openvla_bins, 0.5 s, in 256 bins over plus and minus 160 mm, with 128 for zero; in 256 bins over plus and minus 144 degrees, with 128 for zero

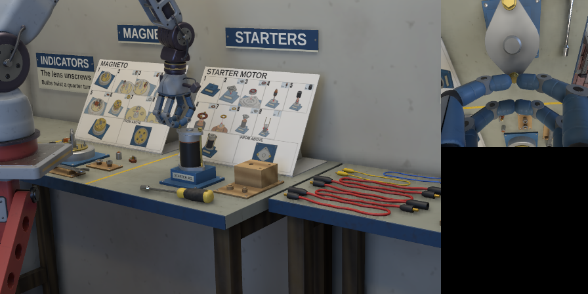R -128 -58 2018, -4 95 31, -66 21 -72, 5, tips 18 -11 130, 18 11 130, -18 6 131, -18 -6 131. Base. Camera 573, -4 -97 -24

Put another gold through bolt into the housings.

128 128 128 128 128 128 42 128 122 128 128 134 128 128 136 129 128 120 128 128 128 128
